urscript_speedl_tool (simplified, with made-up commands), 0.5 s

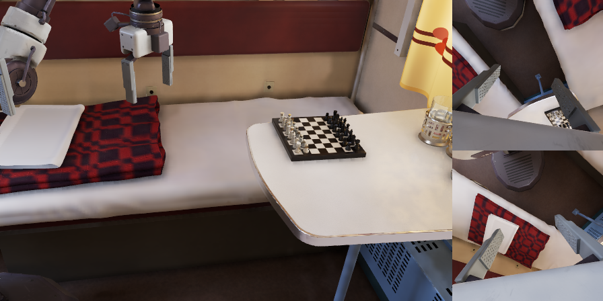R -362 332 554, 0 100 0, 56 0 83, 104. L -147 409 852, 0 100 0, 56 0 83, 104. Camera 582, 3 55 83, 100 -5 0

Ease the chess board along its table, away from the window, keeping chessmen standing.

right: speedl(in_tool([0.001, 0.000, 0.000, 0.00, 0.00, 0.00]), a=5)
right: rq_move(0)
left: speedl(in_tool([-0.064, 0.067, 0.014, -0.02, -0.12, -0.08]), a=5)
left: rq_move(116)
